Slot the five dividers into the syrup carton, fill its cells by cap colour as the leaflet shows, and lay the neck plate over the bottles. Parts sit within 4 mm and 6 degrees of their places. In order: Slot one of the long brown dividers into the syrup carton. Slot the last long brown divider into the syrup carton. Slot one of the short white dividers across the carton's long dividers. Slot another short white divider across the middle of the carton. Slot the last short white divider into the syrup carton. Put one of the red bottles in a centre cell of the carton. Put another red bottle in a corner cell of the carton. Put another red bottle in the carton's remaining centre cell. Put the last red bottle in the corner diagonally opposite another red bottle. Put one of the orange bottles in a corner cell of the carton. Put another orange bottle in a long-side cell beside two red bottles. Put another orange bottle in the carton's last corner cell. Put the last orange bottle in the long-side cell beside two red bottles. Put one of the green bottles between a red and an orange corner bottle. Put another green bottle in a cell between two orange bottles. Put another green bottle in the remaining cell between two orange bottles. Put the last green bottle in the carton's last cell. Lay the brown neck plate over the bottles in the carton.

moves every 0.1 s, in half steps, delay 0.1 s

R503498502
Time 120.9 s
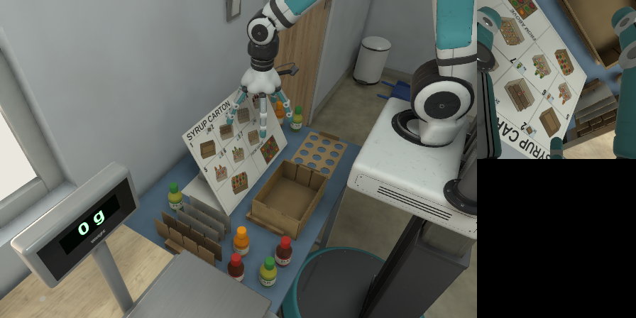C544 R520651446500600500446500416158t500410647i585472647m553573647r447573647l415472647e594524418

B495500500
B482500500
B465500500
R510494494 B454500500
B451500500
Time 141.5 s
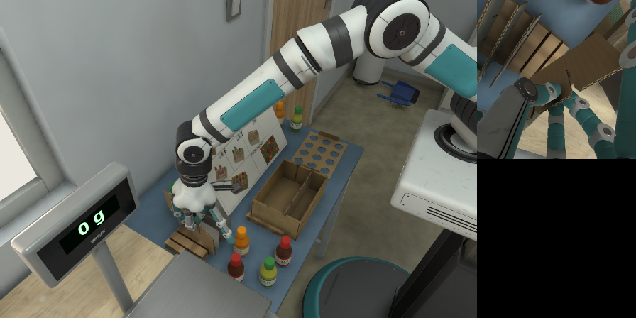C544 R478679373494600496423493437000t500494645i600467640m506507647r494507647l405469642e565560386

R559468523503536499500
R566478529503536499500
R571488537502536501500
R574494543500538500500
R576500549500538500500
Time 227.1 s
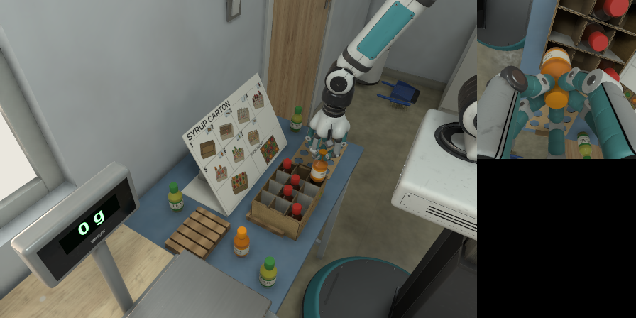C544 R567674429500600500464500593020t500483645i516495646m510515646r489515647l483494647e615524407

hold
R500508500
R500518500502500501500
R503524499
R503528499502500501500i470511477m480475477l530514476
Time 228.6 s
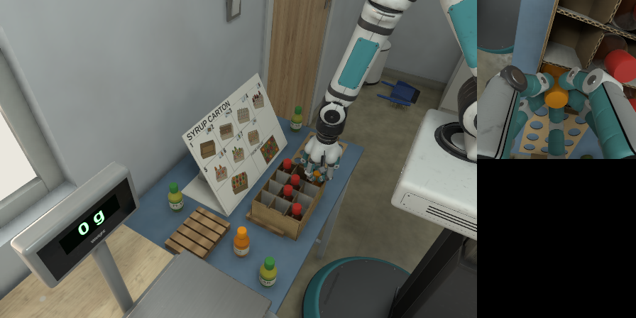C544 R567696429500600502464498593023t500481646i517494647m511516648r488517647l481494647e593536417

Rt500500499i501500499m500500499r500500499l500500499
Rt500498499i502500499m501501499r499501499l499500499
Rl498500499
Rm501502500r499501500
Rt500500501m501501500
Ri502499500
Rt500499501
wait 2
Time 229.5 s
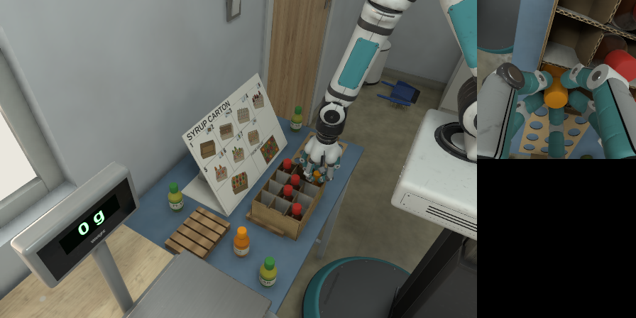C544 R567697429500600502464499593028t500479646i521493646m513518646r487518647l479494646e593536417

hold
R504498500t500499500
R506498501
hold
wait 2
R502476501
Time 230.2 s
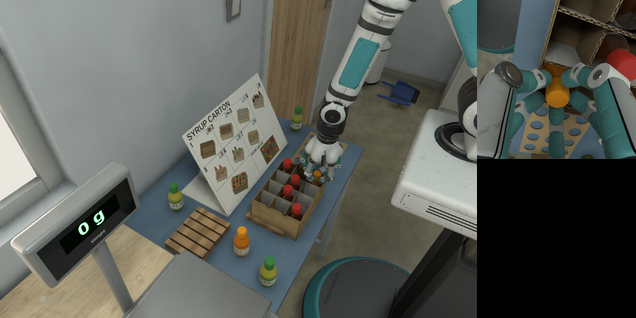C544 R567697429500600502464499593029t500477646i521493646m513518646r487518647l479494646e593536417

R501454503500502500500
R492440514502506501500
R478440529501510503500t500498500i502500500m501502500r499501500l498499500
R457444549501512503500
R441450565501514503500
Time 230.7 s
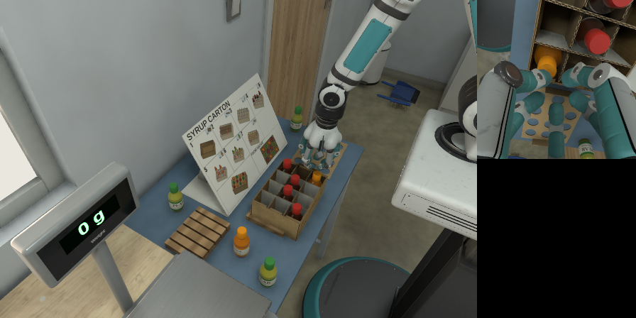C544 R563684433499600502469497595030t500476646i522493646m513519646r486519647l478493646e602530413

R431454571501514503500
R430458573501512503500
R430458573501512503500
R429456570502512504500
R429454570502512504500
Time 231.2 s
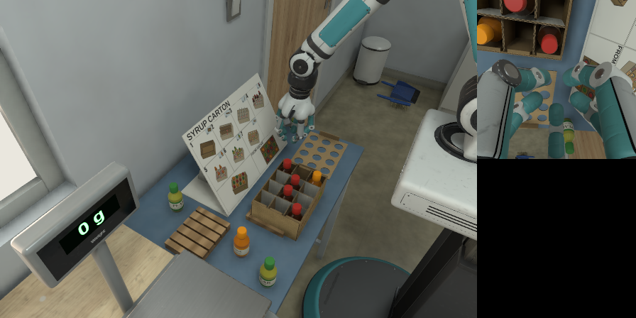C544 R544672452497600503480497598032t500475646i523493646m514520647r486519647l477493646e603531417

R429454570502512504500
R429454570501514505500
R432454569501514505500
R434452570500514504500
R431452571501514503500
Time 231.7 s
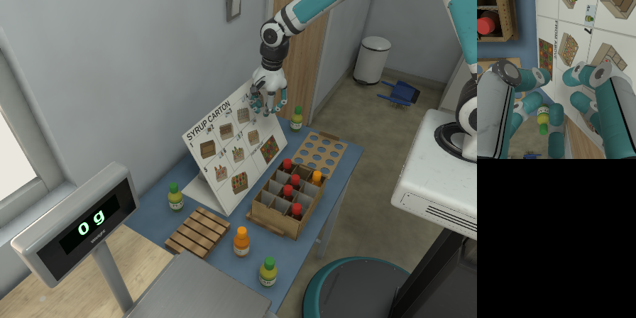C544 R525660470494600504493495600032t500475646i523493646m514520647r486519647l477493646e597535423

R433454572501514505500
R433458575501516505500
R436464578501518505500
R437476581501518505500
R444498585500518507500
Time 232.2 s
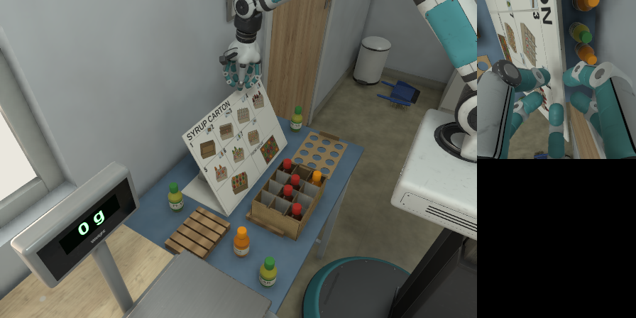C544 R506650490491599506508495600032t500475646i523493646m514520647r486519647l477493646e589545431

R452524583500518507500
R463554571501516505500
R475576559501514505500
R486594545501512505500
R493602533502508504500
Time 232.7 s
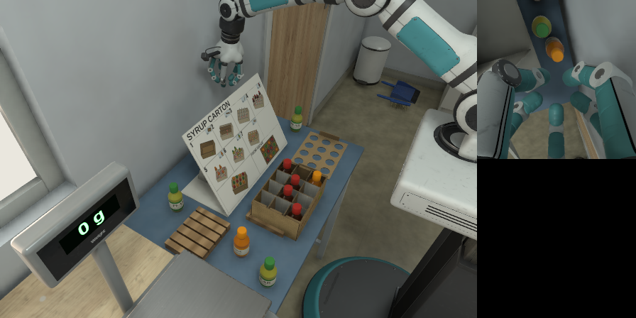C544 R494662509488599507523496597033t500475646i523493646m514520647r486519647l477493646e578565444

R495606520502504504500
R499604513
R501586505501502503500
R503560502
R503530499
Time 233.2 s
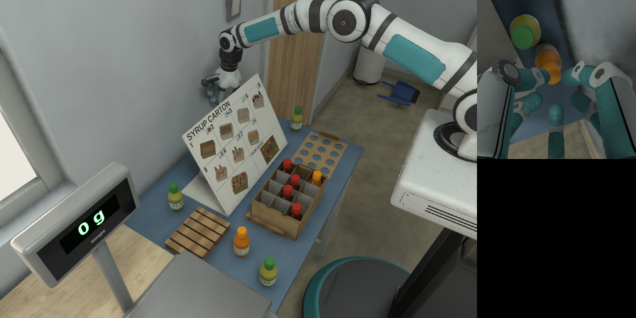C544 R493688514487599508526496596033t500475646i523493646m514520647r486519647l477493646e574583449

hold
hold
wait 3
R502508497501500498500
R501518494
R500524496
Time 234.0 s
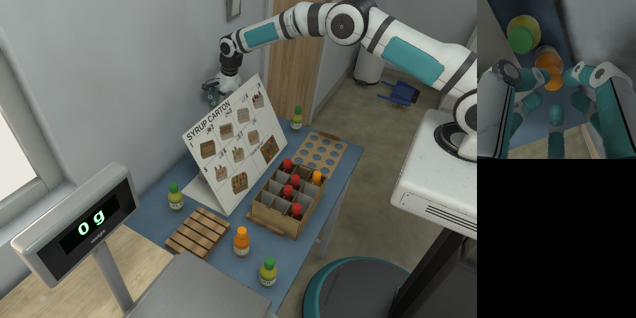C544 R493691514487599508526495596033t500475646i523493646m514520647r486519647l477493646e573585450

R503522499
R503524499
R503520499
R503512499
hold
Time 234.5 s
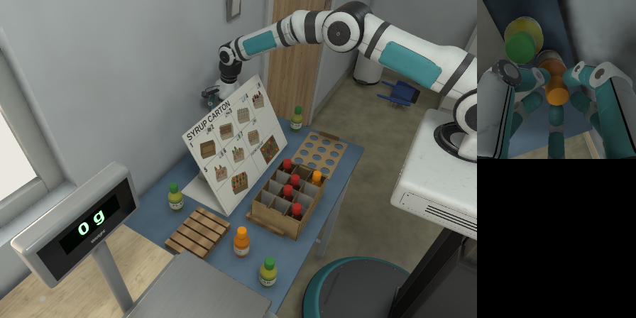C544 R493698513487599508526495596033t500475646i523493646m514520647r486519647l477493646e572590450

hold
Rt500501500i499500500m499499500r501499500l501500500
Rt500504500i496501500m497496500r503496500l504501500
hold
Rt500504500i496501500m497496500r503496500l504501500
Rt500504500i496501500m497495500r503496500l504501500
Rt500504500i498501500m500500499r501500499l504501500
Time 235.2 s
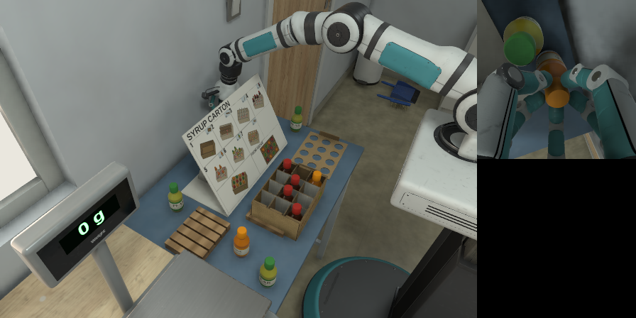C544 R493698513487599509526495596025t500479646i520494646m512517647r488516647l480494646e572590450

Rt500501500i499500500m499498499r501499499l501500500
R503500499t500508495i487504493m491488492r509488492l511504493
Rt500516490i476507485m484478484r516478484l522507485
Rt500522486i469510477m480472476r520473477l529510478
Rm481473477l528509480
Rt500521487i471511478r519475478
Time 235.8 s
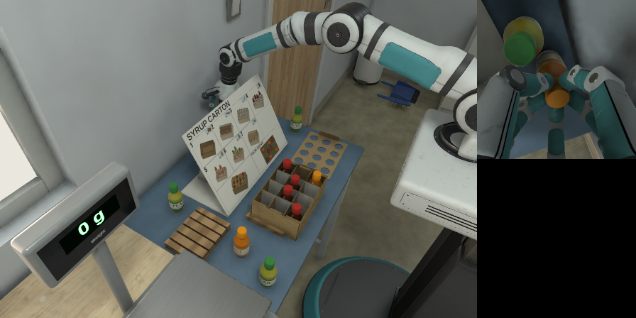C544 R493698513487599508526495596019t500482646i517494646m510515646r489514646l484494645e572590450

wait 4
R501496498
hold
hold
hold
R503466499
R504434498
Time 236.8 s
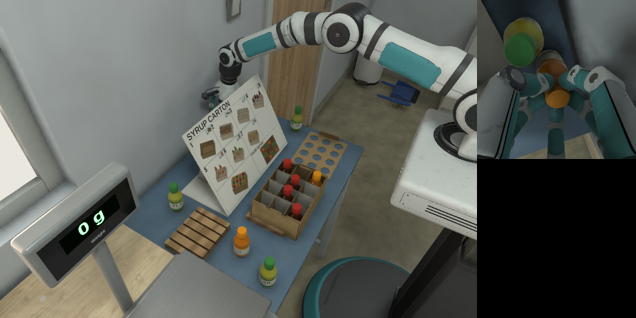C544 R493698513487599508526495596019t500482646i517494646m510515646r489514646l484494645e572590450

R505404496
R507392492
R505384487
R507386483
R508388479500502500500
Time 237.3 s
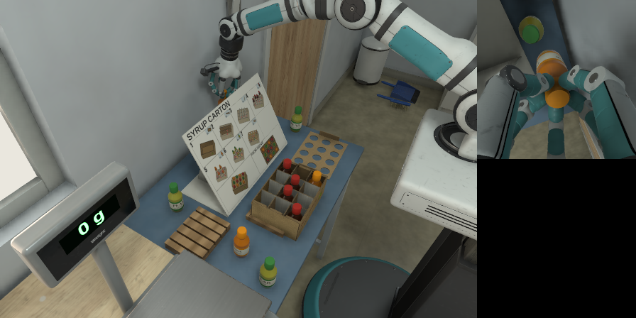C544 R493672511487599509526495596019t500482646i517494646m510515646r489514646l484494645e575574447

R510388476500504500500
R511390469498504499500i471512478m482474478r519476479l526510481
R511392465498504499500
R513396457500506500500
R516398449500508500500
